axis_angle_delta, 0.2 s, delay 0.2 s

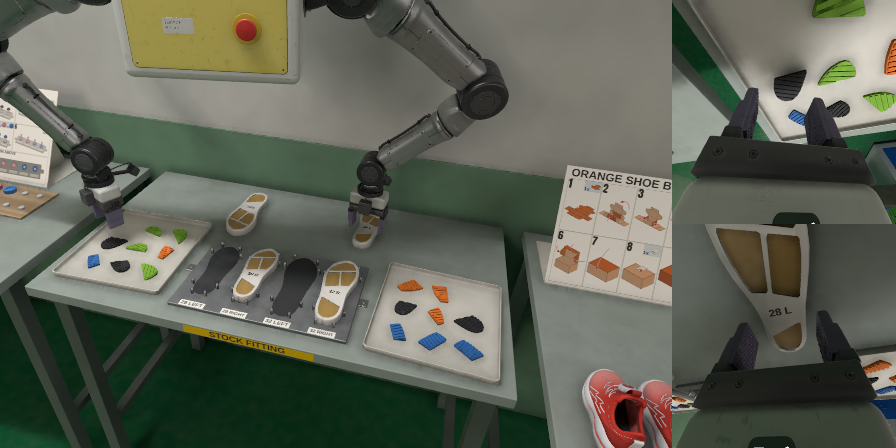R 196 -318 44, 0 1 -100, -34 -94 0, 73. L 121 359 80, 0 0 -100, -64 -76 0, 58. Base. Camera -895 -210 767, 83 -2 -55, 1 -100 5

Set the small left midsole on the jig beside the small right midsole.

right position: 0.0 0.1 -2.8; gripper: 3.8
left position: 0.0 0.0 0.0
base: 0.0 0.0 0.0
